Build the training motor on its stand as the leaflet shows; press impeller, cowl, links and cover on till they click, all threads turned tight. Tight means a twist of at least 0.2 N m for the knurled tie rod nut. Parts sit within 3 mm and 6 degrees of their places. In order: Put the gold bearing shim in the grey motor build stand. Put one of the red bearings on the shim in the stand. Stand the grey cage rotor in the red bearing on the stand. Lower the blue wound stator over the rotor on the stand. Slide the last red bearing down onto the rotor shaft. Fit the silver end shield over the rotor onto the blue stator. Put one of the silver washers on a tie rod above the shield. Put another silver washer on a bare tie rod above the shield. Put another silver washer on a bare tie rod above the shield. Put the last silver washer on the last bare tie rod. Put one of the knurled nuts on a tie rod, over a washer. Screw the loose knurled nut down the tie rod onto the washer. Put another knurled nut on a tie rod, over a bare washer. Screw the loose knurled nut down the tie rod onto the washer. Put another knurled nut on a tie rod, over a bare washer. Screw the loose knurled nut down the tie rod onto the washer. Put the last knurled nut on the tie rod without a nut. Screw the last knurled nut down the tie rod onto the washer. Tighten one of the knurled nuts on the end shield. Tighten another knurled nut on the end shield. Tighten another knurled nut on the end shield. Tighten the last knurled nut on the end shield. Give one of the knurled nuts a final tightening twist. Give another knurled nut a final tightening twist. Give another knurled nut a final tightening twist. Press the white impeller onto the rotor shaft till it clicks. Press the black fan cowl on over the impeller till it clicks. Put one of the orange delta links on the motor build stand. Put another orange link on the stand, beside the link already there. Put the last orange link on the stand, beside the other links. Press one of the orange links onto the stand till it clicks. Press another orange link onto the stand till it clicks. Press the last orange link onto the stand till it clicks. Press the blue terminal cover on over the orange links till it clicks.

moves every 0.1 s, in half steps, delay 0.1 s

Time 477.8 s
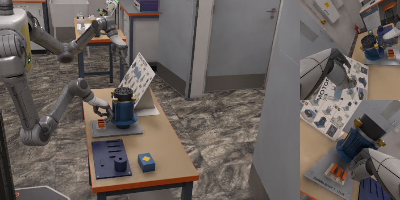C525 R444721652499600500598501521000t524566600i517578639m505558612r487559612e382697571 L462664727500600499422500563026t514478634i516420635m507453580r489457571e375665760

Rt499495497
Rt500498498i500496499m500500497r500500496
R498502498t500497497i500498499
R498510498i500498499m500500499
R497516497i500498499
